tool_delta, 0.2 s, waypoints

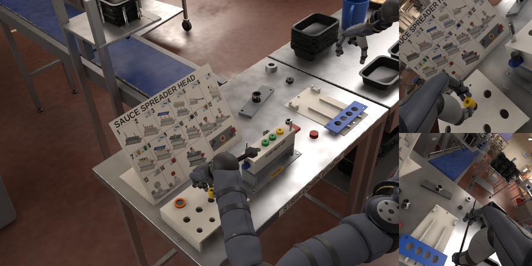R 445 824 1289, 0 100 0, -67 -1 74, 70, tips 15 4 125, 24 89 126, 6 89 126, -10 41 66, -21 39 60. L -52 978 860, 0 100 0, 55 0 -84, 16, tips 15 -31 124, 24 -62 126, 6 -63 125, -10 -40 61, -21 -40 55. Base. Camera 1070, -6 66 75, 100 9 0

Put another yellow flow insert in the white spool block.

R500501500500500500499t500500500i500500500m500500500r500500500l500500500 L564494430498501500486t501486496i499508498m500507498r500499496l500499497 B500500500
